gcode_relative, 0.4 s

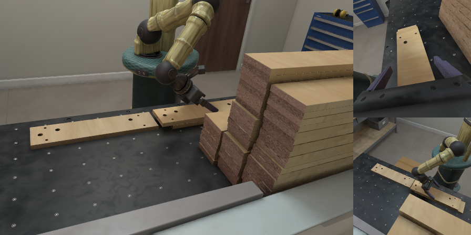R 336 374 923, -57 57 -59, 71 70 -1, 110. Camera 1278 543 1402, -83 -24 -51, -34 93 10

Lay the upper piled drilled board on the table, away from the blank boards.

G91 G1 X-1.8 Y1.0 Z-26.6 A-0.3 B0.3 C0.4 S109.8
